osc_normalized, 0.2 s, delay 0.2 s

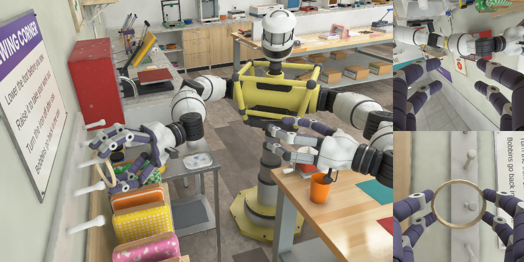R 1231 -237 1266, 92 -39 -1, 1 0 100, 106, tips 30 -67 234, 29 65 235, -29 68 235, -29 -65 235. L 863 198 1272, -26 -97 0, 95 -26 17, 79, tips 30 52 235, 29 -53 234, -29 -53 235, -29 53 235. Camera 1719 347 1768, -76 -42 -49, -45 89 -6

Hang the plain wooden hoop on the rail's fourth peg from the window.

[0.031, -0.037, -0.041, 0.000, 0.000, 0.000, 0.10, 0.000, 0.000, 0.000, 0.000, 0.000, 0.000, 0.000, 0.000, 0.000, 0.000, 0.000, 0.000, 0.000, 0.000, 0.000, 0.000, 0.000, 0.000, 0.21, 0.000, 0.000, 0.000, 0.000, 0.000, 0.000, 0.000, 0.000, 0.000, 0.000, 0.000, 0.000]
